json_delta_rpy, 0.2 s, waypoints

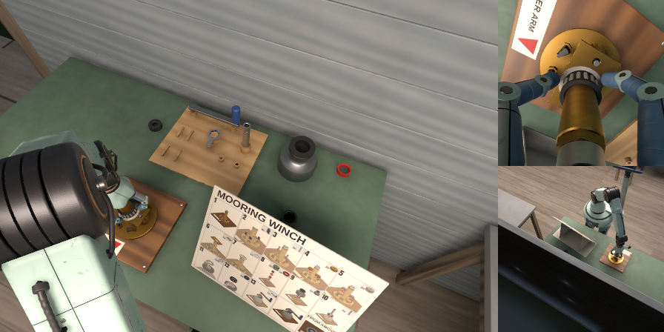R 306 382 93, 0 2 -100, 100 -1 0, 58, tips 0 -37 146, 32 18 146, -32 18 146. Base. Camera 144 -37 867, 48 18 -86, 40 -92 4

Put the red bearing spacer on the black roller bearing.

{"arm": {"position": {"x": 0.0, "y": 0.0, "z": 17.8}, "grip": 0.41, "index": {"index_x": 0.7, "index_y": 0.3, "index_z": 0.0}, "middle": {"middle_x": -0.7, "middle_y": 0.2, "middle_z": 0.0}}, "base": {"forward": -0.2, "left": 0.2, "turn_left": 0.0}}
